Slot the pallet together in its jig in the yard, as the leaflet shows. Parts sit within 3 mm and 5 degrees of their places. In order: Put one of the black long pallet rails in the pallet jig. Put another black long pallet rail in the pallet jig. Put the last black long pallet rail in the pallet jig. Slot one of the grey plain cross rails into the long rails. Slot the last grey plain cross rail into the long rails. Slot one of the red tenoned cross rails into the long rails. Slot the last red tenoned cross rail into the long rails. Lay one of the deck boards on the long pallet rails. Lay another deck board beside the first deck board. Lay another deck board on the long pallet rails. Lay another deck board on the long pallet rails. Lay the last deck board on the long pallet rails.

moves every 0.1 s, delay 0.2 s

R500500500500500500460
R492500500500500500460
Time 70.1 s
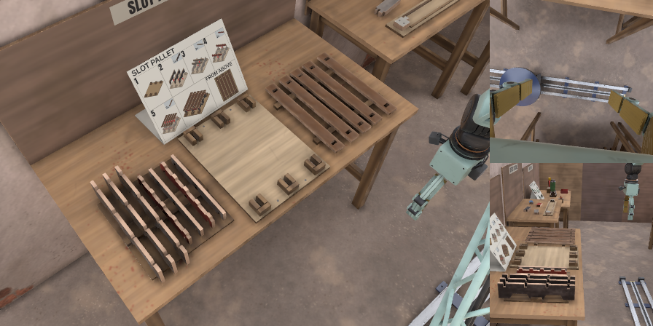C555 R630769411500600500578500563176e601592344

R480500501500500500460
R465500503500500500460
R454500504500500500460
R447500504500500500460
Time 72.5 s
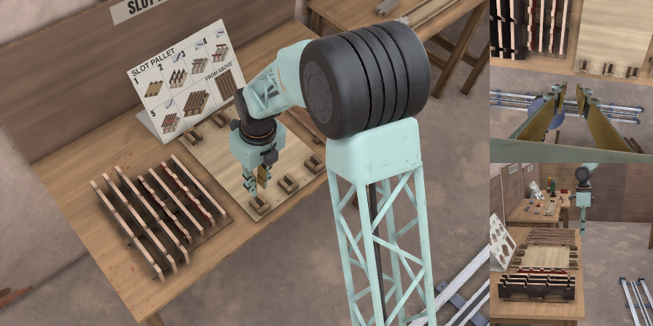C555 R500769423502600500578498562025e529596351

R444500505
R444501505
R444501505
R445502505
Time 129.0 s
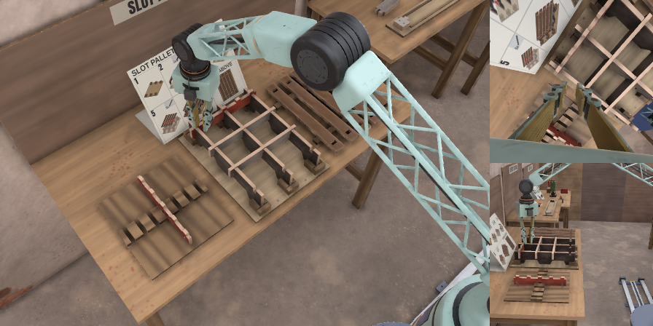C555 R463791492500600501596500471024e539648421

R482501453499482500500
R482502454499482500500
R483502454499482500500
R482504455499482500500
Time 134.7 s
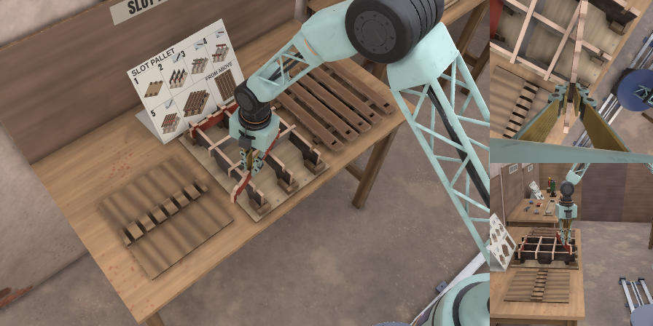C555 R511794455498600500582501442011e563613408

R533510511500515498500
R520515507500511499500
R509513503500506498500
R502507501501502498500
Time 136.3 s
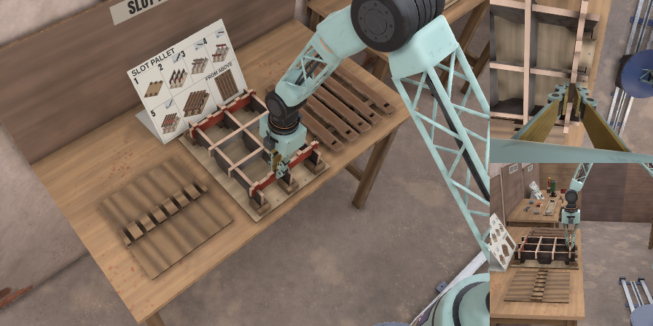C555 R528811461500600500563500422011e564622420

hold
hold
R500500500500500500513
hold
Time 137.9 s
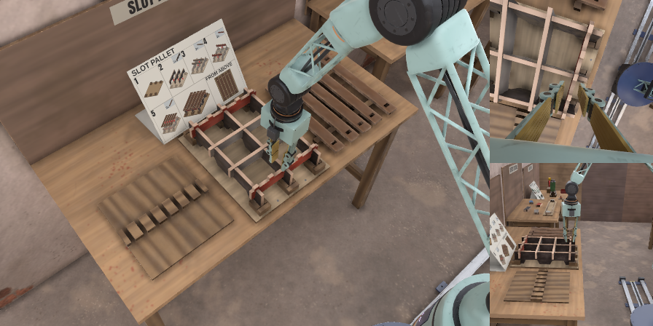C555 R530794468500600501580500440054e572612415

R513497544500482500500
R514500544501482500500
R514501543501482500500
R514501543501482500500
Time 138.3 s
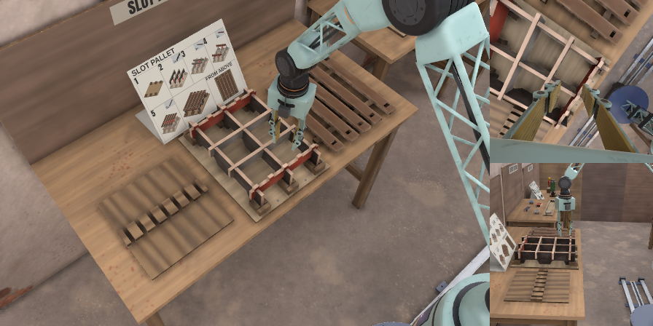C555 R536792484500600499592500461054e578615424

R514502543502482500500
R514503543502482500500
R513504543502483500500
R514506543502483500500
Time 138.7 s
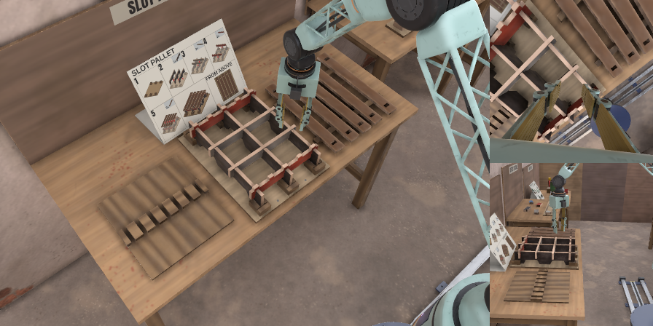C555 R542792503499600499599500488054e583622434

R514509543502482500500
R513511542502482500500
R512515540502482500500
R512519538502483500500
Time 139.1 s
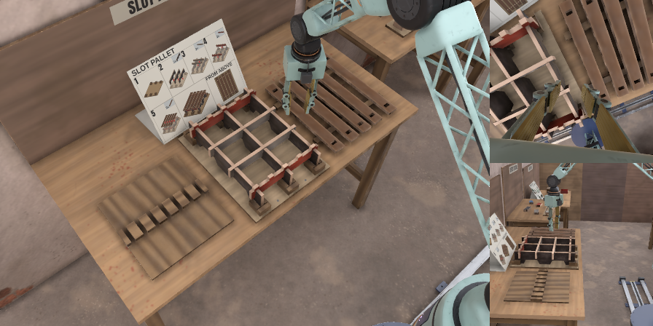C555 R548796521500600499599501515054e587631444

R511525535502483500500
R510531532502482500500
R508536525502482500500
R505540517502483500500
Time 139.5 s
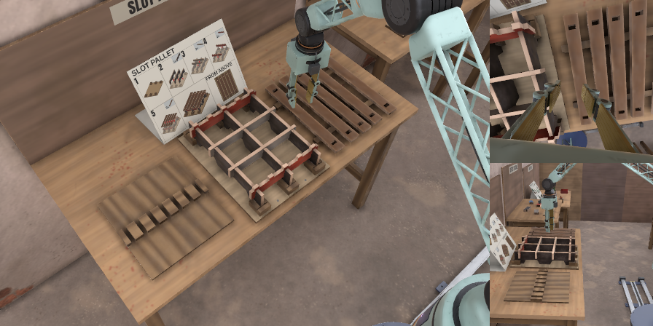C555 R554806536500600498591501541054e590645455

R502538510502486500500
R501530504502490501500
R500518500503495501500
hold
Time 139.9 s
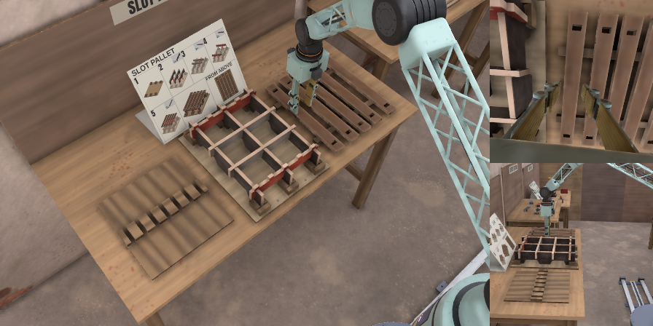C555 R555821542500600498580501560054e589658462

R499501499501500500500
hold
hold
R500506500
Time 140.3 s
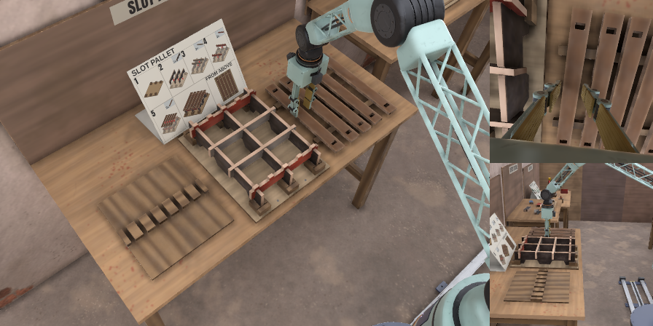C555 R555823542500600500579500561054e589658462

R500512500
R500515500
R500511500
R500506500
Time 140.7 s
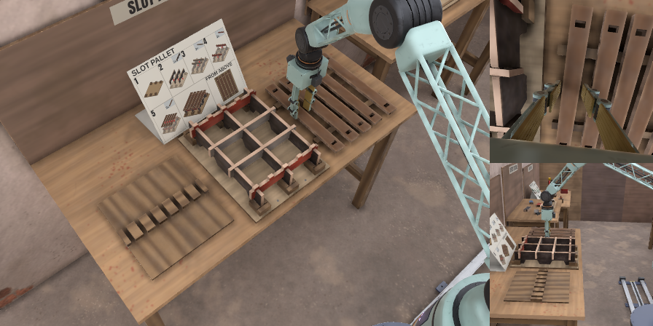C555 R555827542500600500579500561054e588661463

hold
hold
R499500500501500500460
R499500500500500500460
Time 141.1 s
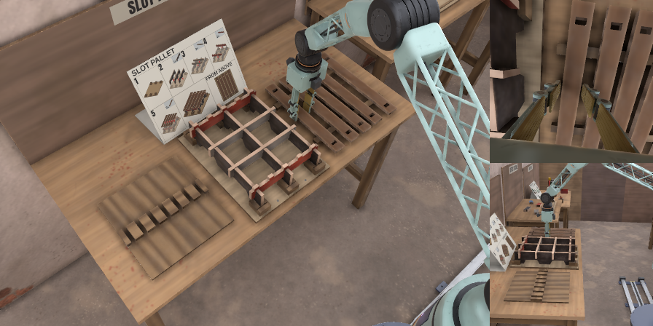C555 R555829542500600500579500561054e588662464

R500500500500500500460
R501500500500500500460
R500500500500500500490
R500500500500500500490
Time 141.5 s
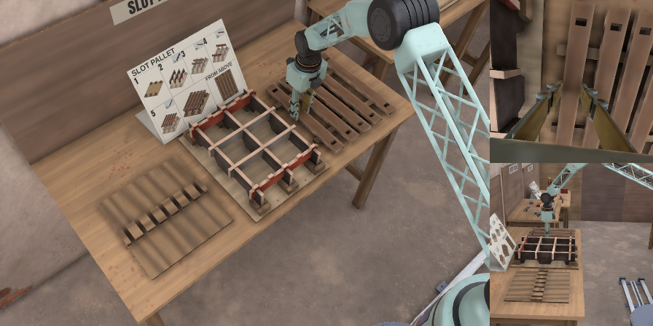C555 R555829542500600500579500561044e588661464

R500498500500500500490
R500488500
R499475499
R495460495
R489452491
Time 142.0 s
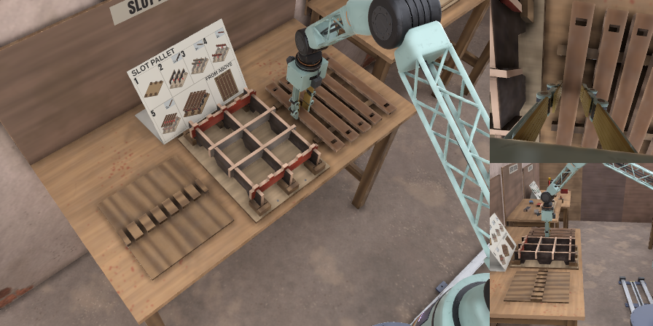C555 R555824541500600501580500561044e589658462

R480453484499499499500
R473460477
R466470471
R462478468
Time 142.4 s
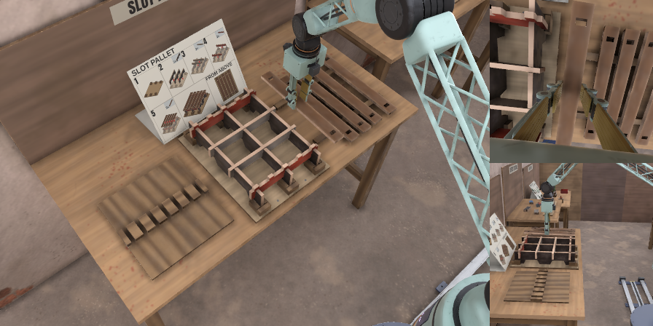C555 R547805535500600501579500561044e586643453

R459487467
R458493466
R458497465
R459500465499499501500
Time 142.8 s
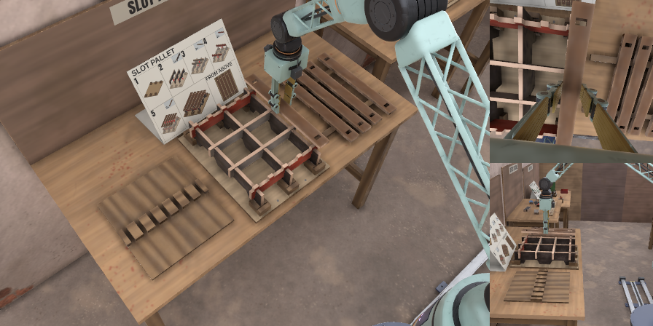C555 R530798521501600501579499561044e576637443

R459500465
R458499465
R457499465
R458500465
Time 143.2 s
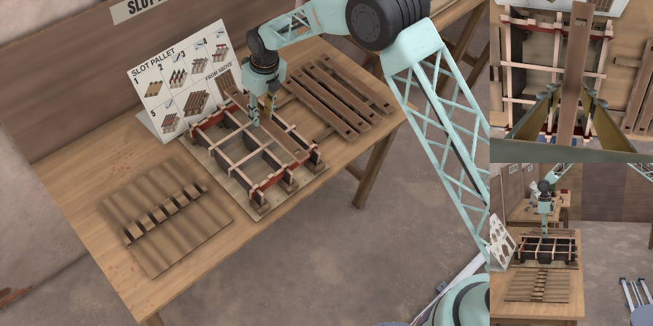C555 R509798504500600501579499562044e564636434

R459501465
R459502465
R460503466499499501500
R464506470
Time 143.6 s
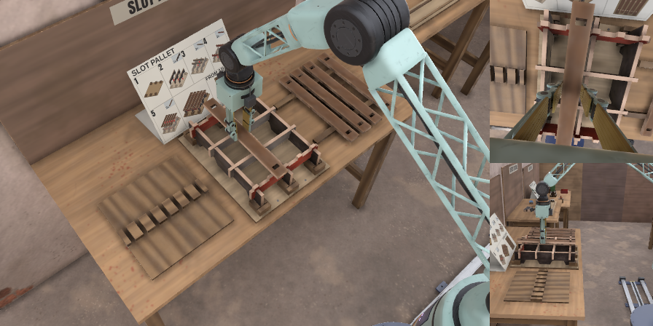C555 R493798491500600501579499562044e553636425

R475510480
R487512489
R496508496
hold
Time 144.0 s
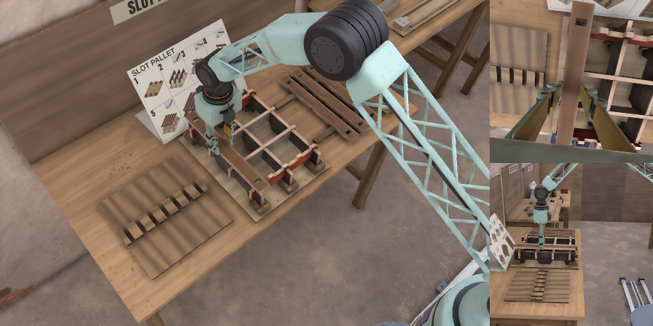C555 R481803481501600500578499562044e545640420

hold
hold
R500500500
R500502500
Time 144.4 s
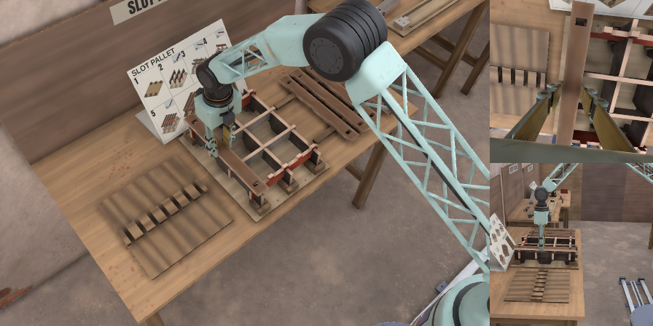C555 R481803482499600500578500562044e546640421

R500504500
R500505500
R500504500
R500504500
R500505500
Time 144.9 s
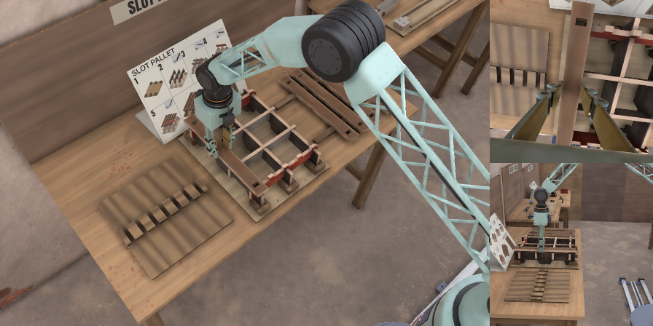C555 R481805482500600500578500562044e545641421

R500505500
R500504500
R500502500
R500501500
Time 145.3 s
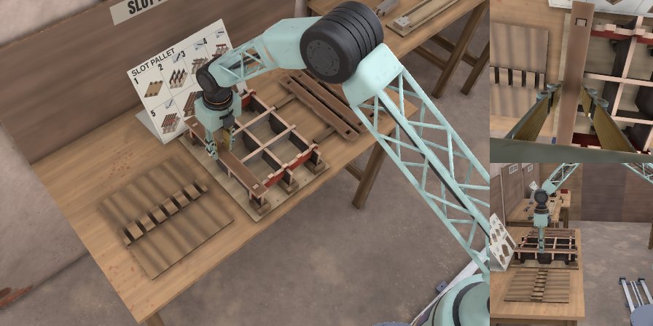C555 R481807482500600500578500562044e544642422

hold
hold
R500500500
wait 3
R500500500500500500510
R500500500500500500505
hold
